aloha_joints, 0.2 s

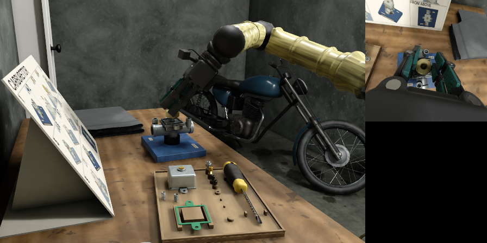R joints 119 60 73 129 66 72 74, 710 -223 954, 68 1 -73, 1 -100 -1, 37. Torso joints 448. Camera 746 655 1164, -8 -96 -28, -100 8 1
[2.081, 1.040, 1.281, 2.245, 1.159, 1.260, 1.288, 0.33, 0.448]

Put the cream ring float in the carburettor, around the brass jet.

[2.073, 1.040, 1.275, 2.249, 1.146, 1.255, 1.295, 0.31, 0.448]
